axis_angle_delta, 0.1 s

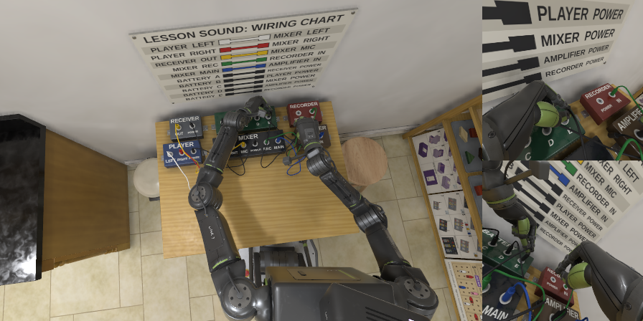R 610 4 976, 48 8 -87, 86 12 49, 0, tips 9 46 121, 21 47 124, 6 44 68, -10 41 61, -21 40 55. L 688 109 921, -3 -62 -79, -100 5 0, 0, tips 20 -39 125, 24 -53 126, 7 -45 63, -10 -43 56, -22 -41 51. Base. Camera 251 217 1965, 21 0 -98, 1 -100 0

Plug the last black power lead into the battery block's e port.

right position: 0.0 0.0 0.0; thumb: 0.2 -0.1 0.0; index: 0.0 0.2 0.1; middle: 0.0 0.0 0.1; ring: 0.0 0.0 0.1; little: 0.0 0.0 0.0
left position: -0.1 0.1 -0.7; rotation: 0.67 0.74 0.09 0.3; gripper: 0.0; thumb: -0.3 -1.8 -0.6; index: -0.5 1.7 -0.7; middle: 0.0 0.0 0.0; ring: 0.0 0.0 0.0; little: 0.0 0.0 0.0
base: 0.0 0.0 0.0
